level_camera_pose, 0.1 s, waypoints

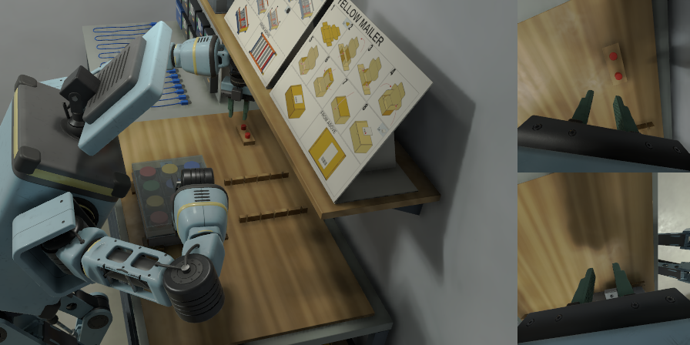R -70 1072 1041, 0 100 1, -96 0 -30, 32. L 16 1080 1663, 0 100 -1, 97 0 -24, 36. Base. Camera 1208, 5 62 78, 100 -8 0
R483768510500600501404500470032 L504770666500600499597500476036 B500500500

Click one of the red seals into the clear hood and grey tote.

R486769497500600501404500471032 L512770670501600500597499477036
